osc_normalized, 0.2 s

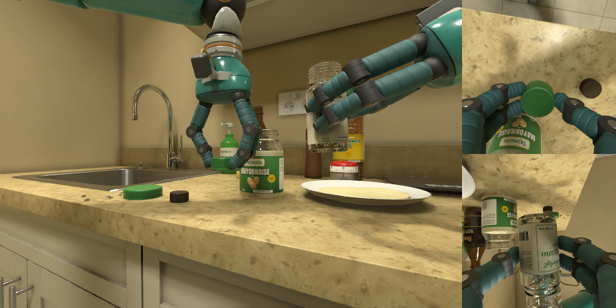R 457 59 129, 16 90 -40, -98 18 0, 35, tips 0 -27 145, 12 26 146, -12 26 146. L 469 212 76, 0 0 -100, -10 100 0, 29, tips 0 24 145, 12 -22 146, -12 -23 146. Camera 177 42 87, 88 47 -1, 47 -88 0

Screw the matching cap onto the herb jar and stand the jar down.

[0.000, 0.000, 0.000, 0.000, 0.000, 0.000, 0.68, 0.000, 0.000, 0.000, 0.000, 0.000, 0.000, 0.000, 0.000, 0.000, -0.008, -0.089, 0.262, 0.000, 0.000, 0.000, 0.77, 0.000, 0.000, 0.000, 0.000, 0.000, 0.000, 0.000, 0.000, 0.000]
